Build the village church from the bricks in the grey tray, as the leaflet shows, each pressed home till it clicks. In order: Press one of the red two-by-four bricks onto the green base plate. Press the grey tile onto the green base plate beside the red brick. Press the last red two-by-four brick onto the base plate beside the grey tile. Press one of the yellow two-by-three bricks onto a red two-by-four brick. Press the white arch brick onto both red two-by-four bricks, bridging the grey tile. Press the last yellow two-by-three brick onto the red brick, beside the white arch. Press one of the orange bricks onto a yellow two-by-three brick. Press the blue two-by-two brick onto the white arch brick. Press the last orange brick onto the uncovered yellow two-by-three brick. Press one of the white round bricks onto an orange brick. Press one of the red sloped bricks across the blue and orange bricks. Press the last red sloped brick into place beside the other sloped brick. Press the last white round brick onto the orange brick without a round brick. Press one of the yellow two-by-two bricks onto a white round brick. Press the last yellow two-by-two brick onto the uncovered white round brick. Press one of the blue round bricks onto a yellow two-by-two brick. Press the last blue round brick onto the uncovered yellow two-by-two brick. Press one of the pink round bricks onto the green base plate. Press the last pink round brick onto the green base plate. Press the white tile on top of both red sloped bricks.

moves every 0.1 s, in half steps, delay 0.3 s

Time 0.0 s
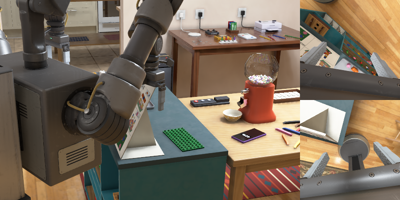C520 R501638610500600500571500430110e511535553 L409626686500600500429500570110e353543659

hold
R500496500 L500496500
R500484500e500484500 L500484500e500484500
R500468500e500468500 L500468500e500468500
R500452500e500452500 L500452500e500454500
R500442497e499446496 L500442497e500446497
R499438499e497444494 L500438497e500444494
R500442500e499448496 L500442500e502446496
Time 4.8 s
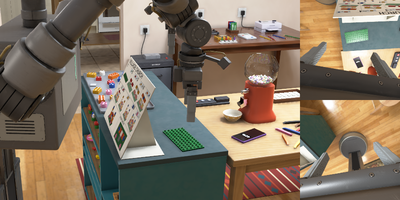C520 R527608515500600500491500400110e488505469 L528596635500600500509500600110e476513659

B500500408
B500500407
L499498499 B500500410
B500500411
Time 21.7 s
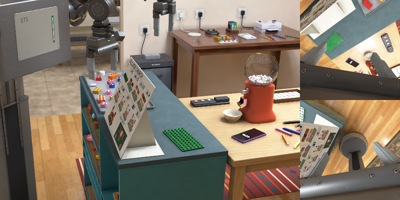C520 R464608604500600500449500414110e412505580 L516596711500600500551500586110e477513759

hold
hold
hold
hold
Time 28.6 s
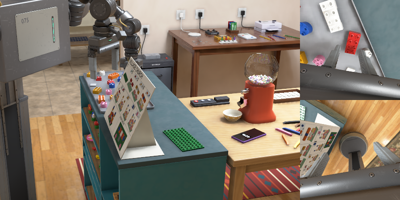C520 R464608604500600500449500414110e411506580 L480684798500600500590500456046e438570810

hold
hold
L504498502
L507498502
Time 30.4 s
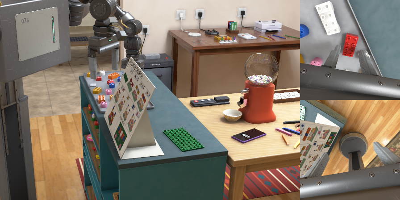C520 R464608604500600500449500414110e411506580 L481684799500600500590500456046e439570809

L501532499e514518498
L500526500
hold
hold
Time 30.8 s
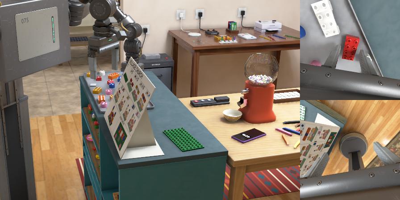C520 R465608604500600500449500414110e412505580 L481690799500600500590500456046e442573809

hold
L499500499500500500460
L500500500500500500460
L500500500500500500460
hold
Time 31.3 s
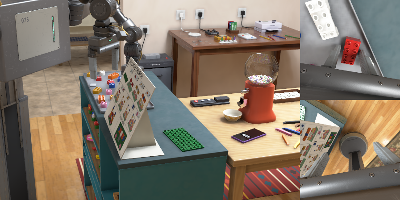C520 R464608604500600500449500414110e412505580 L481693799500600500590500456046e444574808

L499500499500500500469
hold
hold
hold
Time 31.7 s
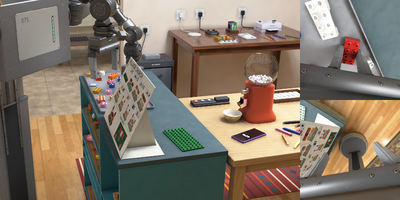C520 R464608604500600500449500414110e412505580 L481693799500600500590500456030e444574808

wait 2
L500480500
L500462500
L503452494
L506456483500498500500
L515464464499494501500
L526472443499488501500
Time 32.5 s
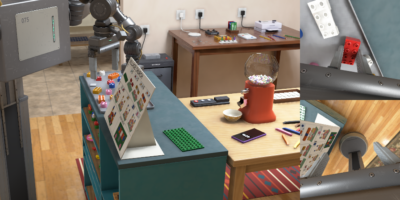C520 R465608604500600500449500414110e412505580 L481689799500600500590500456030e441572809

L539480419500484500500
L545486399500482500500
L549490388500480500500
L550496384500478500500
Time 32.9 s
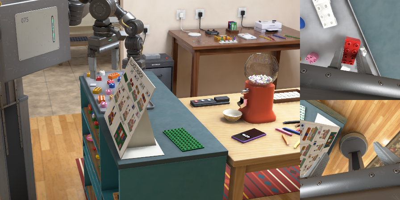C520 R464608604500600500449500414110e412505580 L484682791500600500592500460030e443571808

L551498386500476500500
L550500384500478500500
L550500384500478500500
L550500384500478500500
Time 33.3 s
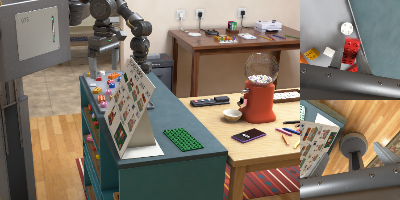C520 R464608604500600500449500414110e412505580 L493681771500600500596500473030e459575803

L552498383500478500500
L550498384500478500500e599518421
L550498384500478500500
L553498384500476500500
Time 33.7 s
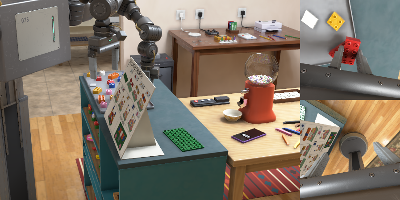C520 R464608604500600500449500414110e412505580 L503681749500600500599500487030e477581792

L550500384500476500500
L550500384500478500500
L550498384500478500500
L550498384500478500500
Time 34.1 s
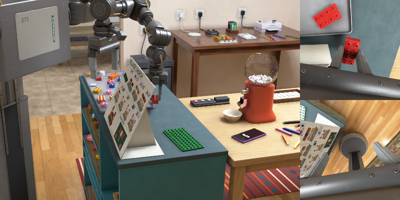C520 R464608604500600500449500414110e412505580 L512680728500600500600500502030e494583775

L550498384499478499500
L550500387499478499500e549504388
L547502395500480500500e538504395
L544502404501482499500e530508400
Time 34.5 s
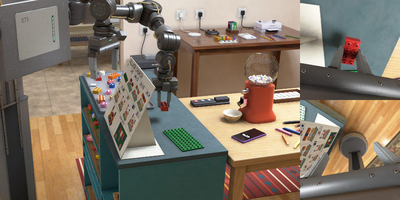C520 R464608604500600500449500414110e412505580 L521680706500600500599500516030e505586756

L536506416501484499500e521510411
L530508427499486499500
L524510441499488499500
L520512454500490500500
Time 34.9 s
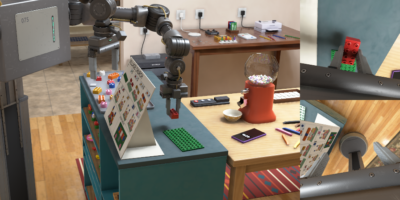C520 R464608604500600500449500414110e412505580 L530681687500600500596500529030e511587737

L514514468
L511516476500496500500
L506518486
L503522492499498499500
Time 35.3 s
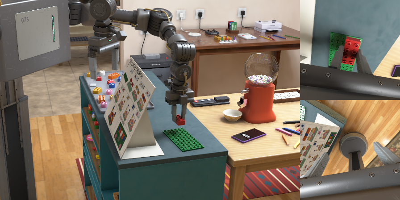C520 R464608604500600500449500414110e412505580 L534683676500600500593500536030e513589726

L501524499
L500524500
L500516500
hold
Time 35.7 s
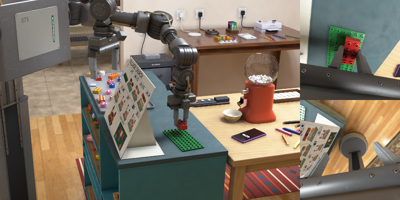C520 R464608604500600500449500414110e412505580 L536686674500600500593500537030e512592723

hold
hold
L500502497
L503506494
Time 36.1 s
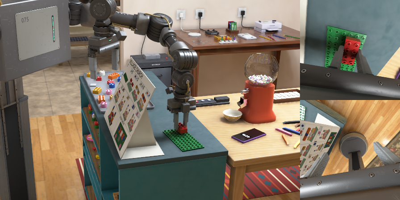C520 R464608604500600500449500414110e412505580 L536689674500600500593500537030e512593723

L503510492
L503508494
L502506496501500499500
L501506499
L500512500
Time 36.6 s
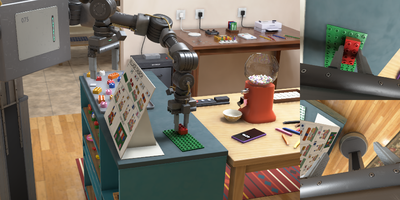C520 R464608604500600500449500414110e412505580 L536691672500600500593500537030e512594721

L500518500
L500524500
L499528501
L499530501
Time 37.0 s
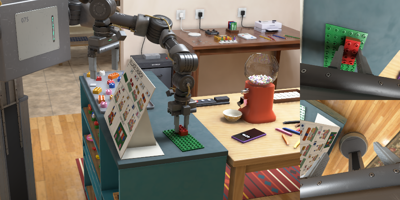C520 R464608604500600500449500414110e412505580 L536691672501600500593499538030e512595720

hold
hold
L499512501
L499500501500500503514
L499498501
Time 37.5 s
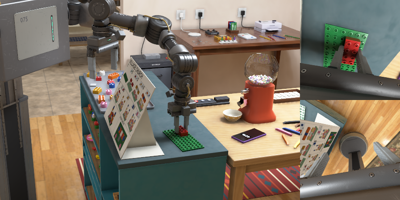C520 R464608604500600500449500414110e412505580 L536692672501600500593499538030e512595720

hold
hold
L499494499
L500480500
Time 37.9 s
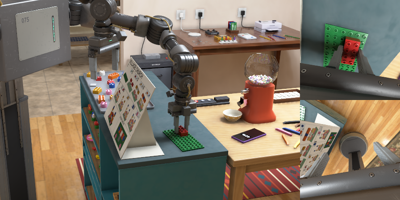C520 R465608604500600500449500414110e412505580 L536692672500600500593500538044e512595721

L500462500
L497454508500504500500
L491456520500506500500
L480464540500512500500e500470550
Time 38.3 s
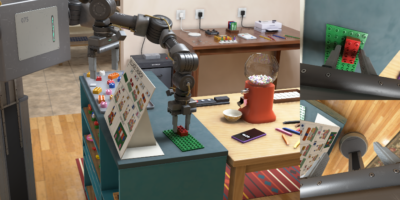C520 R465608604500600500449500414110e412505580 L536689672500600500593500537044e512593721

L470472561500518500500
L459482585500528500500
L452488603501534501500
L447492613501536501500
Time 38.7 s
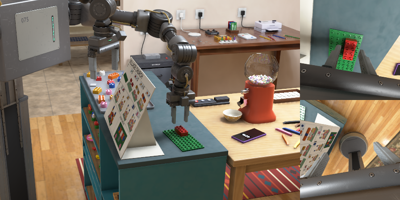C520 R464608603500600500449500414110e412505580 L533682679501600500595499531044e512588730

L447494616499536501500
L446498614499536501500
L444498616500536500500
L441500616501536501500
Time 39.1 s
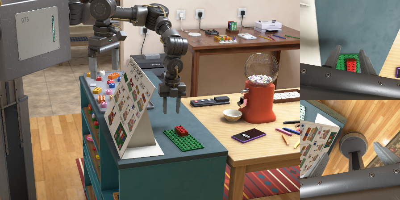C520 R465608604500600500449500414110e412505580 L524680699501600500600499509044e507586751

L441498613501536501500
L439500613501538501500
L436498610500538500500
L432500608500536500500
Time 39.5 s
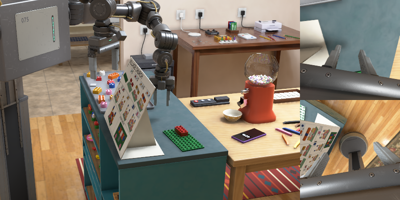C520 R464608604500600500449500414110e412505580 L514680720500600500599500486044e496584772

L429498608500536500500
L426498605500538500500
L425498604499538501500
Re499500499 L422498601500538500500e386478569
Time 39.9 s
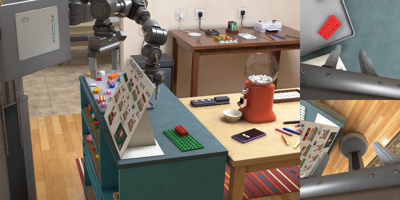C520 R464608604500600500449500414110e412505580 L502679741501600500593500462044e480581789

L419498601500538500500e377478561
L415498597500538500500e378478554
L414498598501536501500e377474544
L414498595501536501500
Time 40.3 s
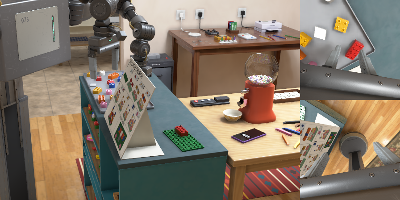C520 R464608604500600500449500414110e412505580 L488679760501600500581499441044e459577803

L414498592500538500500
L410500591500538500500
L408498589500538500500e379470509
L408498589500536500500e381472502
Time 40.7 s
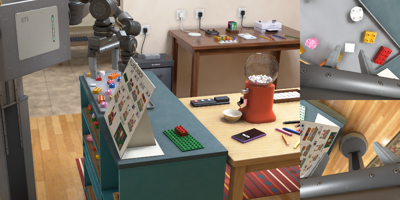C520 R464608604500600500449500414110e412505580 L472679778500600500564500423044e436571810

L408498589500536500500e388474495
L407498588500538500500e397472490
L407498588500538500500
L408500586500536500500
